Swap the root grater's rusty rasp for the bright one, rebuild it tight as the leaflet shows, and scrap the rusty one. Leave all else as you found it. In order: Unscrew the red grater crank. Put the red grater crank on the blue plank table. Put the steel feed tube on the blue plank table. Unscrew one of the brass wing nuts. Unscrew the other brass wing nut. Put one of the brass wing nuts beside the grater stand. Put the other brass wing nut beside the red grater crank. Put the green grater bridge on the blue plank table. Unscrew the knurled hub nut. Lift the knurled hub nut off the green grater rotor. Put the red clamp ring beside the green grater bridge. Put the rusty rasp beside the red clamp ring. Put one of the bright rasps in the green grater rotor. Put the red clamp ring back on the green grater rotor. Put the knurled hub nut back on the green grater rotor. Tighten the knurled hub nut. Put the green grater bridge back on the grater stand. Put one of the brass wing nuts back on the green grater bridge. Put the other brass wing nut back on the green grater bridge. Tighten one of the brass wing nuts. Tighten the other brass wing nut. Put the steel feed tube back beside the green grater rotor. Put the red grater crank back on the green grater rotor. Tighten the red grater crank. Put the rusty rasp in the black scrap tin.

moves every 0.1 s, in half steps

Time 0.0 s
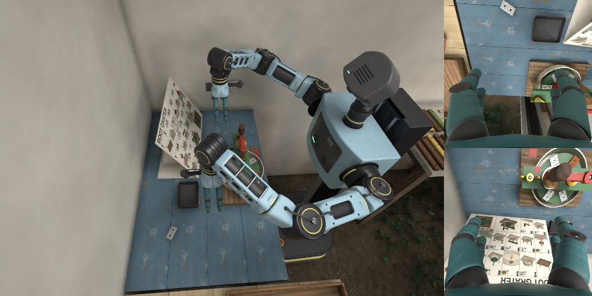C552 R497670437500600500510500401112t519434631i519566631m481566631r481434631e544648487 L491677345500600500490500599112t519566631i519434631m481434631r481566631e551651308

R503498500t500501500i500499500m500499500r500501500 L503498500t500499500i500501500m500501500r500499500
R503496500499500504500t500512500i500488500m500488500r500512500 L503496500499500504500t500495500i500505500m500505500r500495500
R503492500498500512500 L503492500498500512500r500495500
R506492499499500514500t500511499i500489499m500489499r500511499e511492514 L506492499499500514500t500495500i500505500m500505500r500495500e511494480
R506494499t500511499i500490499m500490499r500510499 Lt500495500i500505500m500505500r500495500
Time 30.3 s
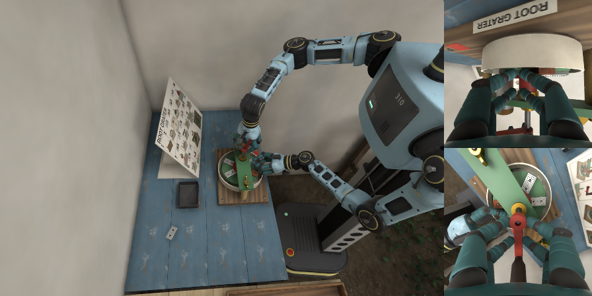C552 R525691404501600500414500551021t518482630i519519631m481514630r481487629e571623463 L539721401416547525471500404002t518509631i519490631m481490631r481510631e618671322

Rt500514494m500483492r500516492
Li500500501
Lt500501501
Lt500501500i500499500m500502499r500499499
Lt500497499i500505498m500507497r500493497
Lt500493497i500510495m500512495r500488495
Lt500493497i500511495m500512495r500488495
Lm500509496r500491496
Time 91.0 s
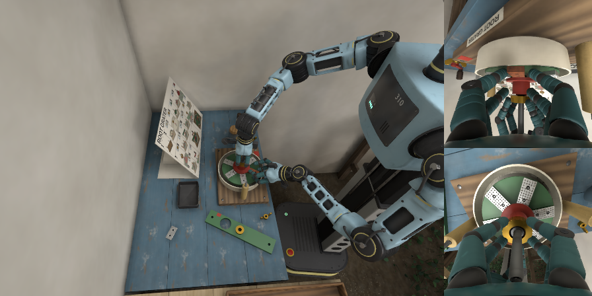C552 R522711400500600500503500600027t519478630i519521630m481524631r481474631e571633454 L537721392432558545445500416032t519524631i519476632m481476631r481523631e605667300

R501498498499368502500t500510497i500485495m500480494r500519495 Lt500500499i500500499
R502498501499356502500t500512496i500483494m500478492r500521493
R502498501499354502500e493484499
R502498501502352501500
R502498501502352501500t499511497m500480493 Lt501500501
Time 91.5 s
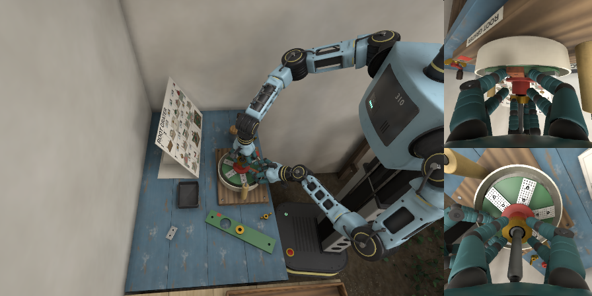C552 R522711400500600500413500550026t520478630i519520630m481523631r481474631e570629453 L537721392432558545445500417032t518524630i519475631m481476631r481523631e605667301

R502498501500352500500
R502498501500352500500e494488498
R500498503499352502500 Lt501501501i500501500
R502498504499352502500 Li500502500
R501498506500352500500e494486501
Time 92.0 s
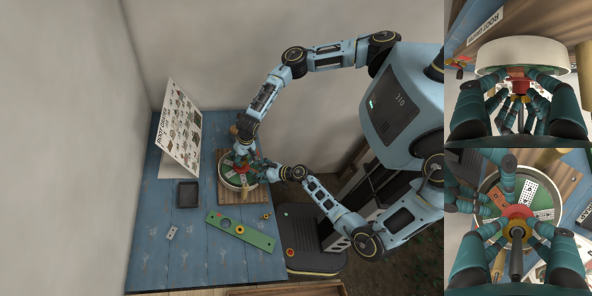C552 R522711399499600500417500445026t519478630i519520630m481524631r481475631e569627453 L537721392432557545445500417032t518523631i519476631m481476631r481523631e605667301

R499498504500352500500
R499498504500352500500
R499498504500352500500
R499498504500352500500e495488496 Lt501501500
R497498503500352500500
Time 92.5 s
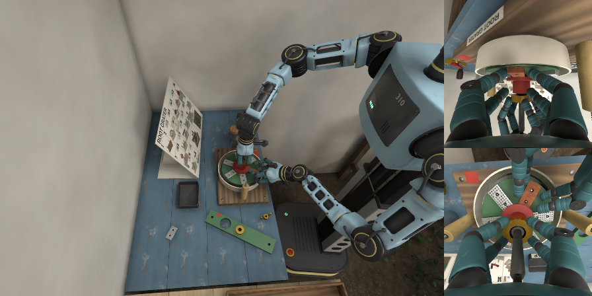C552 R522711400500600500513500401026t519479630i519521630m481524631r481475630e568625453 L537721392432557545445500417031t519524631i519476631m481476631r481523631e604667301

R497498503500352500500
R499498502500352500500
R499498502500352500500e495490496
R500498500500354500500
R498498499500362500500
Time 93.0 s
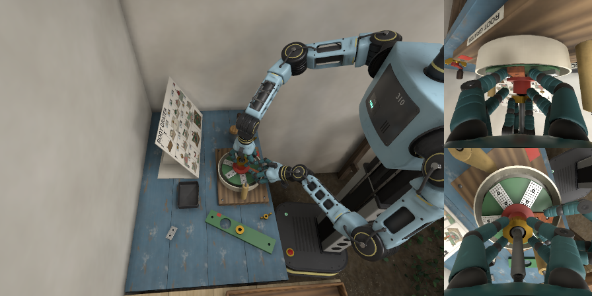C552 R522711400500600500594500467026t519479630i519521630m481524631r481475630e567623452 L537721392432557545445500417031t519524631i519477631m481476631r481523631e605667301

R500498500500378500500t499508498i501487496m501484496r501515496
R500498500500412500500t500503499i500495499m500494499r500505499
Rt500499500i500501500m500501500r500499500 Lt500499500i500500499
R501498498500516500500t500497500i500503500m500503500r500497500e498494499
R501498498500568500500t500495500i500504500m500504500r500495500
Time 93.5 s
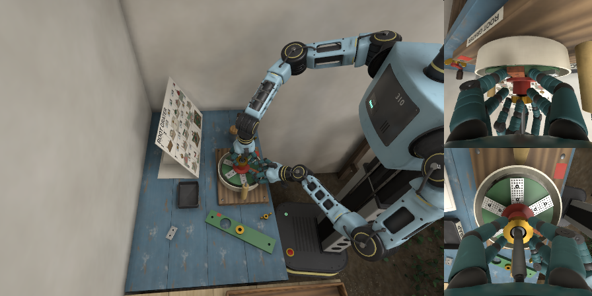C552 R522711400500600500600500506031t519477630i519524631m481528631r481473631e567623452 L537721392432558545445500416032t519524631i519476630m481476631r481523631e605667301

R501500498500612500500t500491500i500508499m500505499r500493500
R500498500500634500500t500493500i500508499m500505499 Li500500501
R502500501500646500500i500507500m500502500r500499501e503506500
R504500501500648500500i500502500m500499500r500501500
R503500500500648500500r500502500
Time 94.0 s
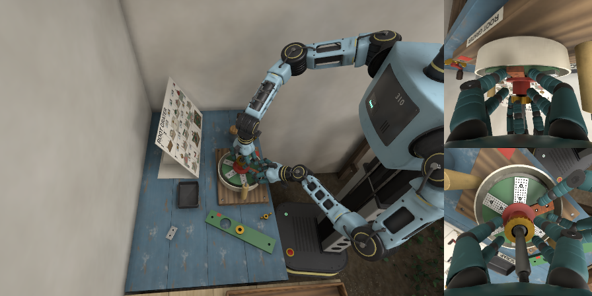C552 R522711400500600500558500419047t519469630i519532631m481532631r481468631e567623453 L537721392432558545445500416031t519523631i519476631m481476631r481523631e605667301

R503498500500648500500i500499500e501510498
R502498501498650499500 Lt500501500i500501500
R502498501498650499500e502506501
R502500501498650499500
R503500500500650500500
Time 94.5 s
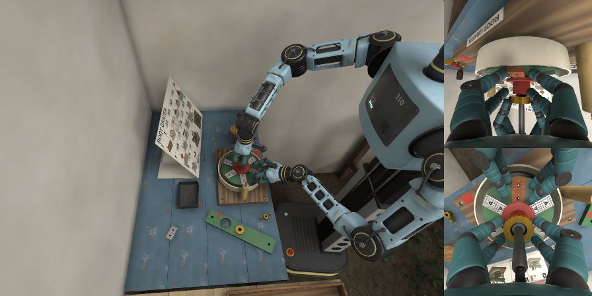C552 R522711400500600500452500412046t519469630i519531631m481531631r481469631e568625453 L537721392432558545445500417032t519524631i519476631m481476631r481523631e605667301

R503500500500650500500e504510501
R501498498500648500500
R501500498500648500500
R501500498500648500500e504510498
R503500500500650500500
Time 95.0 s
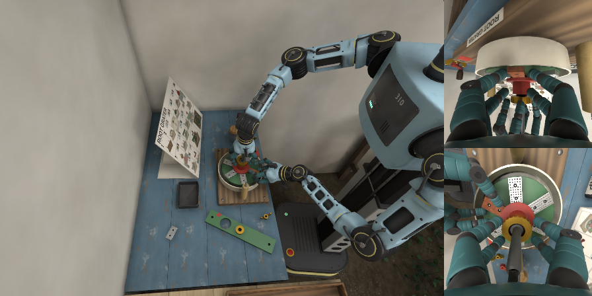C552 R522711400500600500400500505046t519469630i519531631m481531631r481469631e569628453 L537721392432558545445500417032t519524631i519476631m481476631r481523631e605667301

R502498501500650500500
R502498501500650500500e504510501
R502498501500650500500
R503500500500648500500
R503500500500648500500t499505500i500495500m500494500r500506500e506514499
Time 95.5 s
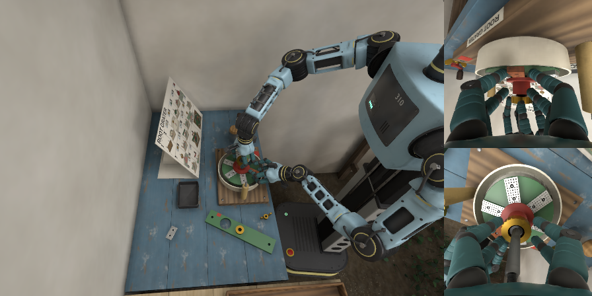C552 R522711400500600500461500592046t519469630i519531631m481531631r481469631e570630454 L537721392432558545445500417032t519524631i519476631m481476631r481523631e605667300

R503500500500638500500t499501500i500499500m500498500r500502500
R503498500500624500500t500505500i500492499m500491499r500509499
R503500500500582500500t500508498i500485497m500486496r500515496
R500498500502542501500t500512497i500481495m500481494r500519494
hold
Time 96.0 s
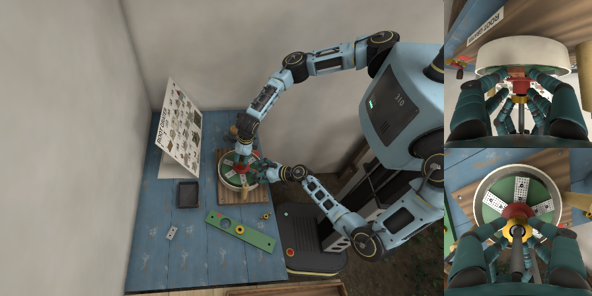C552 R522711400500600500528500596031t519476630i519523630m481523630r481476630e571633454 L537721392432558545445500417031t518524631i519477631m481476631r481523631e604667300

Rt500504499i500493498m500492498r500510497
Rt500505499i500491497m500490497r500512497 Lt500499500
R500498500500494500500t500509498i500485495m500484495r500518494
R500498500500462500500t500517494i500473488m500473488r500529487
R500498500499426502500t500520492i500469485m500469485r500534484e494488501 Lt500499499i500500499
R500498500499388502500i500469485m500469485
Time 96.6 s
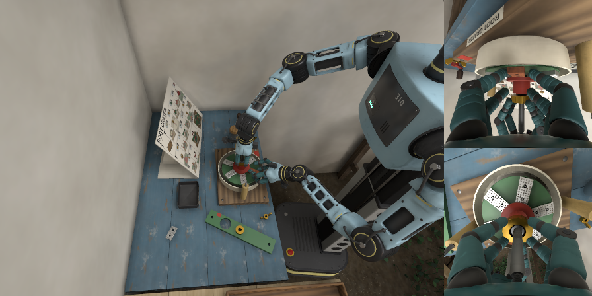C552 R522711400500600500511500599030t519477629i519523630m481522630r481476630e571633453 L537721392432558545445500416031t518524631i519476631m481476631r481523631e604667300

R500498500500366500500
R500498500500354500500t499518493i500469485e493484496
R500496500500350500500
R502496501499350502500 Lt500500501i500500501
R502498501499352502500e493486499 Lt500501501
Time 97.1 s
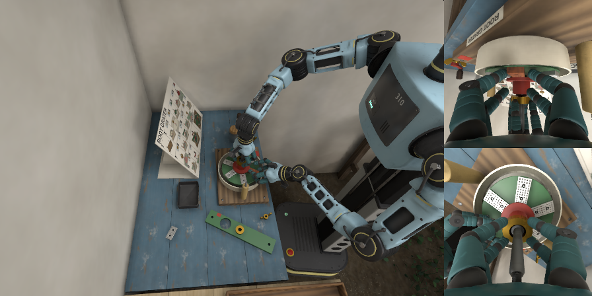C552 R522711400500600500420500559029t519477629i519523629m481522629r481476630e570629453 L537721392432558545445500416031t518523630i519476630m481476631r481523631e605667301

R502498501500352500500
R500496500500352500500
R500498500500352500500
R502498501500352500500e494488498
R502498501500352500500 Lt501501501
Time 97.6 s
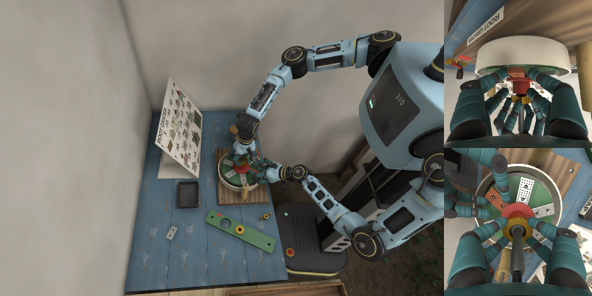C552 R522711400499600500411499454029t519477629i519523629m481522629r481477630e569627453 L537721392432558545445500416031t518523631i519476631m481476631r481523631e605667301

R502498501500352500500
R502498501501352498500e494488495 Lt501501500
R502498501501352498500
R502496501501352498500 Lt501502500
R502498501500352500500
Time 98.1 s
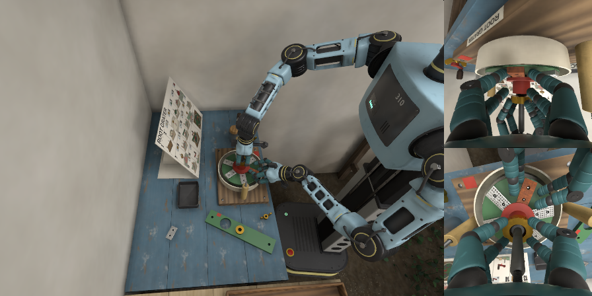C552 R522710400500600500502500400029t519477629i519523630m481522630r481477630e568625453 L537721392432558545445500417031t519523631i519476631m481476631r481523631e605667300

R502498501500352500500e497490497
R502498501500352500500
R502496501500352500500
R502498501500354500500
R502498501500362500500e495490496
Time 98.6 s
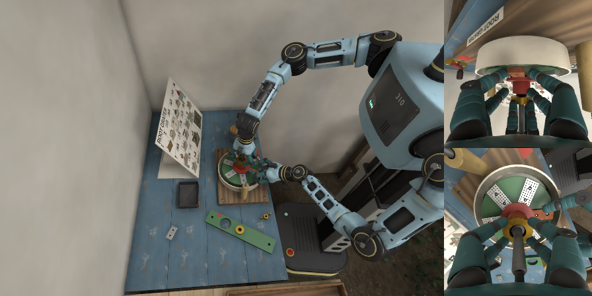C552 R522710400500600500590500457029t519477629i519523629m481522630r481477630e567623453 L537721392432558545445500417031t519524631i519476631m481476631r481523631e605667301

R502498501502376501500
R502494501502412501500
R500490500502448501500
R499490502500478500500
hold
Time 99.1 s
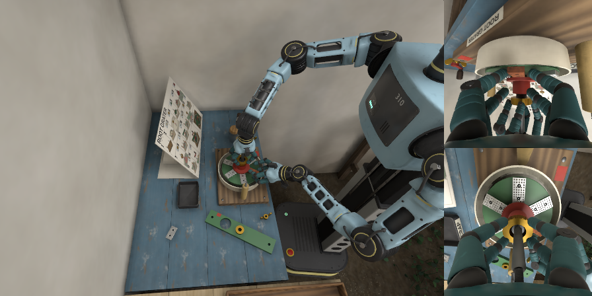C552 R522709400500600500598500518029t519477629i519523629m481522630r481477630e567622452 L537721392432558545445500417031t519524631i519476631m481476631r481523631e605667300

R502496501
hold
hold
R502468501 L511482493t500504500i500497500m500498500r500503500
R502436501 L514464489500500497500t500508500i500493500m500494500r500506500
R502404501 L506456492491498485500t500514500i500486500m500488500r500512500
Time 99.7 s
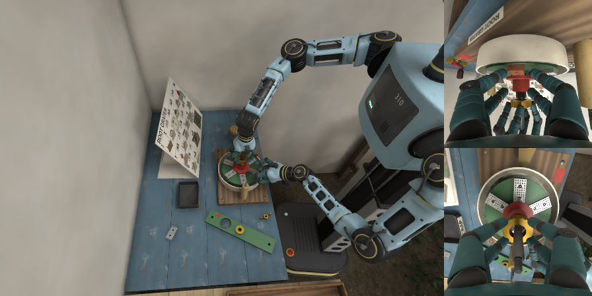C552 R522705400500600500598500518029t519477629i519523629m481522630r481477630e566619454 L538719391432558545445500416038t519528631i519474631m481474631r481526631e605667299

R503390500e497440526 L492462501482496472500t500509500i500489500
R505380504500502500500 L476474514475496461500t500504500i500494500
R507382514500504500500 L465484521471496456500
R520402545501514498500 L459488526471498453500r500502500
R534428579501526498500 L459488526471498453500
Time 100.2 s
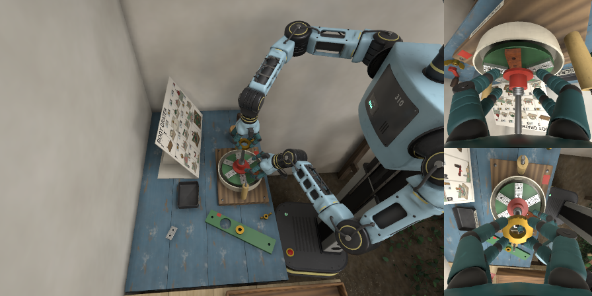C552 R523681402499600500599501515029t519477629i519523629m481522630r481477630e567607462 L533714393449580531448500415056t519536631i519464631m481464631r481535631e591663306

R545458609500534497500 L459488526473498454500
R551478624500538497500e567484604 L461488525474496459500
R552492625500540497500e574486596 L473490517483498470500
R549500620501540498500
R545508606501536498500
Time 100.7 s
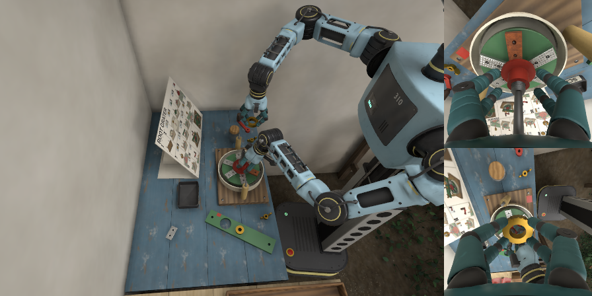C552 R532676428499600499599501488029t519477629i519523629m481522630r481477630e582603484 L526713397472595517449500414056t519536631i519464631m481464631r481536631e580657321

R540516590501530498500
R531528567501522498500
R520534548501516498500
R513528526
R507514511501504498500
